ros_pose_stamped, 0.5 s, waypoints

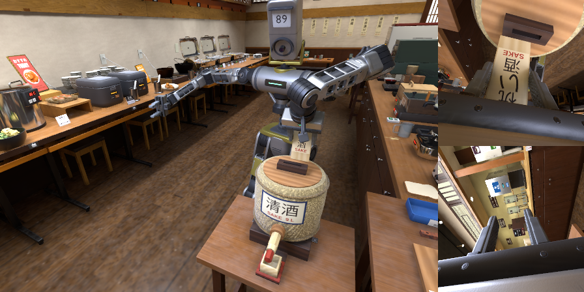R 522 -465 1074, 87 49 0, 0 0 -100, 42. L 403 309 1121, -52 -17 -84, 33 -95 -1, 59. Base. Camera 1061 622 1446, -61 -66 -45, -72 69 -3
right_pose: {position: {x: 0.5218, y: -0.4646, z: 1.0740}, orientation: {x: -0.612, y: 0.358, z: -0.356, w: 0.609}}
right_gripper: {position: 0.0420}
left_pose: {position: {x: 0.4032, y: 0.3095, z: 1.1212}, orientation: {x: 0.946, y: 0.160, z: -0.279, w: 0.043}}
left_gripper: {position: 0.0587}
base: {forward: 0.0000, left: 0.0000, turn_left: 0.000}

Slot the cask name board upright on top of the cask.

right_pose: {position: {x: 0.5213, y: -0.4642, z: 1.0747}, orientation: {x: -0.612, y: 0.357, z: -0.357, w: 0.609}}
left_pose: {position: {x: 0.4151, y: 0.2913, z: 1.1099}, orientation: {x: 0.940, y: 0.162, z: -0.295, w: 0.050}}
left_gripper: {position: 0.0487}
